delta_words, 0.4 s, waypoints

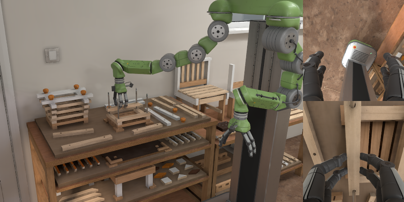R -188 656 1801, 3 100 -4, 51 -5 -86, 22, tips 19 -19 146, 18 19 146, -18 19 146, -18 -19 146. L 399 660 1257, 0 100 0, -77 0 64, 126, tips 18 74 147, 18 -74 147, -18 -74 147, -18 74 147. Base. Camera 770, 0 33 95, 100 -1 0

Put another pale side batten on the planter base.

R down 19 near 1 tipaway 0 close 15t500518492i500474488m500473487r500528487 L right 0 tipaway 0 B500500500
